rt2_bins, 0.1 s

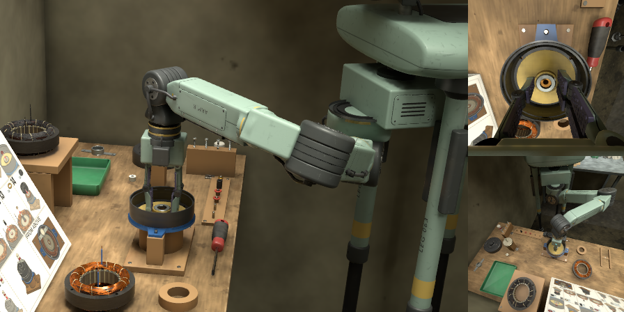R 623 -51 105, 0 0 -100, -92 39 0, 38. Base. Camera 994 1333 768, -33 -87 -36, -94 33 6

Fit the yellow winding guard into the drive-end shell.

0 128 128 128 128 128 128 142 128 128 128
